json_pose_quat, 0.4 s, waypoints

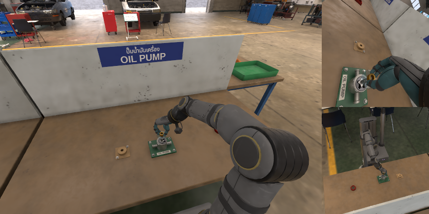R 467 16 912, 0 0 -100, 64 77 0, 16, tips 13 24 105, 20 53 105, 6 52 105. Base. Camera 23 137 1435, 76 -20 -62, -25 -97 0
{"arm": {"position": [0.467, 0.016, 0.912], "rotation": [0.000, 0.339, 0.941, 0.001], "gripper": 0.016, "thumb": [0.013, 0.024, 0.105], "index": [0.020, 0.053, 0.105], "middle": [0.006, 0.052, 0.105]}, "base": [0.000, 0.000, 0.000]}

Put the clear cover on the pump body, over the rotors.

{"arm": {"position": [0.467, 0.014, 0.902], "rotation": [-0.010, 0.340, 0.940, -0.005], "gripper": 0.001, "thumb": [0.014, 0.033, 0.102], "index": [0.020, 0.051, 0.104], "middle": [0.005, 0.047, 0.102]}}
